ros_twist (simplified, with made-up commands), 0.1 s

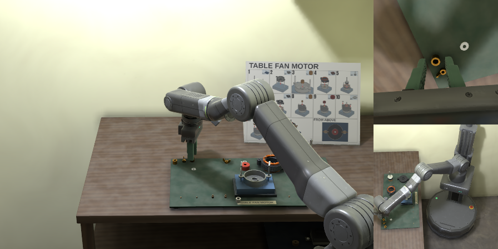R 647 -443 893, 0 0 -100, -9 100 0, 31. Camera 20 1298 1965, 31 -83 -46, -94 -35 0

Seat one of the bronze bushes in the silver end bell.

twist: {linear: {x: 0.001, y: 0.006, z: -0.034}, angular: {x: 0.00, y: 0.00, z: 0.00}}
gripper: {position: 0.031}
